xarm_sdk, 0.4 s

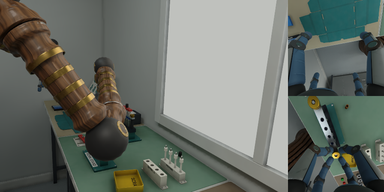R 500 -242 160, 0 0 -100, -15 -99 0, 31, tips 0 -25 179, 25 0 179, 0 25 178, -26 0 179. L 823 447 240, 0 0 -100, 0 -100 0, 195, tips 0 110 179, 110 0 179, 0 -110 179, -110 0 179. Camera -232 -817 520, 87 46 -20, 47 -88 4
right.set_servo_cartesian([500.2, -241.7, 160.2, 179.9, -0.2, -8.5])
right.set_gripper_position(136)
right.move_thumb(0.0, -25.4, 179.2)
right.move_index(25.0, -0.2, 178.9)
right.move_middle(0.1, 25.4, 178.4)
right.move_ring(-25.6, 0.3, 178.6)
left.set_servo_cartesian([823.2, 446.5, 239.7, -179.9, 0.1, 0.0])
left.set_gripper_position(850)
left.move_thumb(0.0, 109.7, 178.9)
left.move_index(109.8, 0.0, 178.8)
left.move_middle(0.0, -109.8, 178.8)
left.move_ring(-109.8, 0.0, 178.8)

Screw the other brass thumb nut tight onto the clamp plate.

right.set_servo_cartesian([500.5, -241.8, 160.6, 179.7, -0.1, 38.4])
right.move_thumb(0.0, -24.8, 179.2)
right.move_index(25.1, 0.0, 178.9)
right.move_middle(0.2, 25.5, 178.8)
right.move_ring(-25.7, 0.3, 178.6)
left.set_servo_cartesian([823.3, 446.4, 239.6, -179.9, 0.1, 0.0])
